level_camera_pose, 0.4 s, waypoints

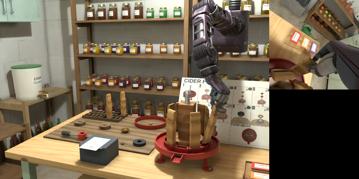R 284 295 1005, -22 97 4, 74 20 -64, 1, tips 13 30 104, 13 50 105, 5 38 53, -8 35 47, -18 35 43. Base. Camera 526, 0 22 98, 100 2 0
R571574501478597504574520436001t500500500i500500500m500500500r500500500l500500500 B500500500

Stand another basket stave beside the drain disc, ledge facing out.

R570575502478597504574520436000t501511496i502489496r500499501
